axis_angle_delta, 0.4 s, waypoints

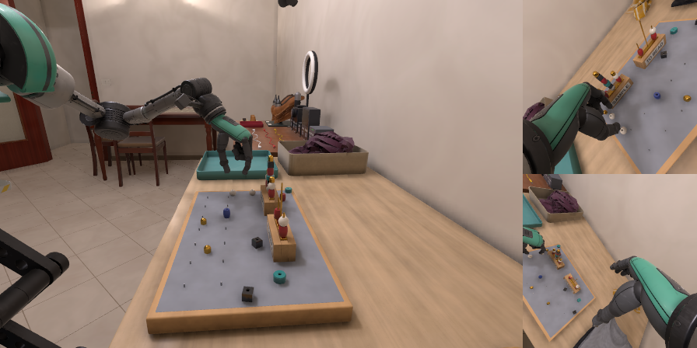R 552 4 426, 0 0 -100, 86 52 0, 96, tips 15 -12 123, 21 106 124, 4 106 125, -13 107 122, -28 104 102. L 505 294 112, 1 -1 -100, -97 26 -1, 19, tips 15 -23 125, 15 -71 126, 6 -43 74, -10 -41 66, -21 -40 59. Camera 576 -359 319, -1 95 -32, 100 1 1

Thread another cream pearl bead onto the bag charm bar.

right position: 0.0 0.0 0.0
left position: -1.3 2.2 -4.1; rotation: 0.92 0.39 0.04 0.7; gripper: 1.9; thumb: 0.0 0.0 0.0; index: 0.0 0.1 0.0; middle: 0.0 -0.1 0.0; ring: 0.0 0.0 0.1; little: 0.0 0.0 -0.1
